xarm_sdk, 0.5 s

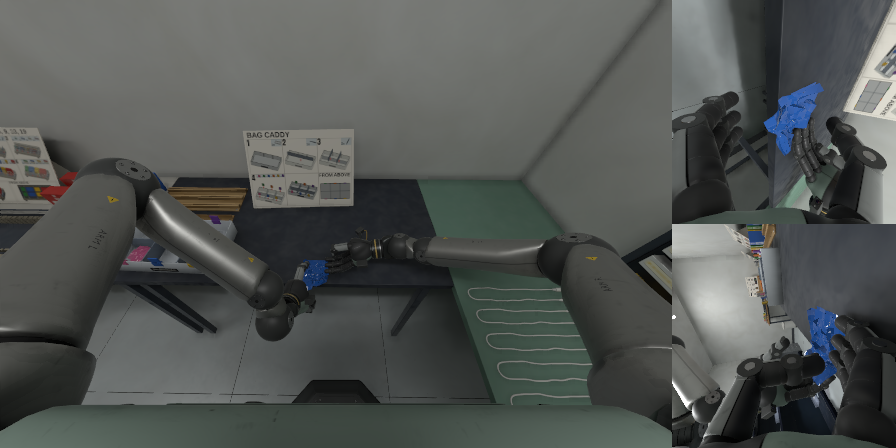R 525 35 833, 1 98 -21, 0 -21 -98, 19, tips 0 27 111, 23 65 147, 0 64 147, -23 63 147. L 449 93 785, 70 -14 -70, 71 -1 70, 101, tips 0 61 145, 23 -59 147, 0 -59 147, -23 -58 147. Base. Head 0 49. Camera 133 -1 1431, 66 0 -75, 0 -100 0
right.set_servo_cartesian([524.6, 35.3, 832.7, -102.2, 0.0, -0.6])
right.set_gripper_position(127)
right.move_thumb(0.0, 27.1, 110.8)
right.move_index(23.0, 64.6, 147.1)
right.move_middle(0.0, 63.5, 147.3)
right.move_ring(-23.0, 63.5, 147.4)
left.set_servo_cartesian([448.5, 93.1, 784.6, 135.0, 5.3, 83.7])
left.set_gripper_position(683)
left.move_thumb(0.0, 60.5, 145.3)
left.move_index(23.0, -58.6, 147.1)
left.move_middle(0.0, -58.5, 147.0)
left.move_ring(-23.0, -58.3, 147.0)
base.move(0.0, 0.0, 0.0)
head.move(0.0, 48.8)

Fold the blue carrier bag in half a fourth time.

right.set_servo_cartesian([524.0, 35.1, 830.4, -102.3, 0.2, -0.6])
right.set_gripper_position(141)
right.move_thumb(0.0, 27.2, 109.9)
right.move_index(23.0, 75.4, 143.5)
right.move_middle(0.0, 65.3, 147.1)
right.move_ring(-23.0, 65.1, 146.7)
left.set_servo_cartesian([450.8, 90.7, 784.3, 135.0, 5.3, 83.7])
left.set_gripper_position(688)
left.move_thumb(0.0, 60.9, 145.2)
left.move_index(23.0, -59.0, 147.0)
left.move_middle(0.0, -58.9, 146.9)
left.move_ring(-23.0, -58.7, 147.0)
